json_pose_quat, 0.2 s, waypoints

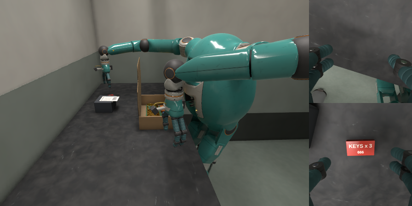R 542 -481 121, 0 -1 -100, 14 -99 1, 90, tips 0 -54 146, 12 53 147, -12 53 147. L 387 287 144, -1 0 -100, 2 -100 0, 83, tips 0 51 145, 12 -49 147, -12 -50 146. Base. Camera 619 722 495, -32 -85 -42, -94 35 1
{"right": {"position": [0.542, -0.481, 0.121], "rotation": [0.007, 0.998, 0.069, 0.000], "gripper": 0.090, "thumb": [0.000, -0.054, 0.146], "index": [0.012, 0.053, 0.147], "middle": [-0.012, 0.053, 0.147]}, "left": {"position": [0.387, 0.287, 0.144], "rotation": [0.002, 1.000, 0.009, -0.004], "gripper": 0.083, "thumb": [0.000, 0.051, 0.145], "index": [0.012, -0.049, 0.147], "middle": [-0.012, -0.050, 0.146]}, "base": [0.000, 0.000, 0.000]}

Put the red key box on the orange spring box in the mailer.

{"right": {"position": [0.541, -0.481, 0.122], "thumb": [0.000, -0.055, 0.146]}, "left": {"rotation": [0.001, 1.000, 0.012, -0.004], "gripper": 0.084}}
